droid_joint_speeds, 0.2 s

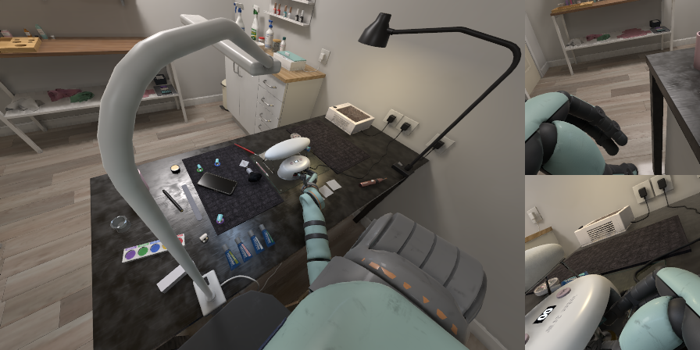R joints 2 0 44 102 -9 -28 106, 403 -584 23, 92 -19 -34, -21 -98 0, 11, tips 13 22 104, 13 55 105, 5 37 61. L joints 5 23 26 127 86 -103 57, 418 311 117, 10 -56 -82, -99 -17 0, 17, tips 13 -24 104, 20 -54 105, 6 -54 106. Torso joints 208. Base. Head -40 41. Camera 142 -55 578, 46 -49 -74, -64 -76 11

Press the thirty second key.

[0.00, 0.00, 0.00, 0.00, 0.00, 0.00, 0.00, 0.92, -0.001, 0.009, 0.001, 0.000, -0.006, 0.000, 0.000, 0.000, 0.005, 0.00, 0.00, 0.00, 0.00, 0.00, 0.00, 0.00, 0.78, 0.000, 0.000, 0.000, 0.000, 0.000, 0.000, 0.000, 0.000, 0.000, 0.000, 0.000, 0.000, 0.00, 0.00, 0.00]
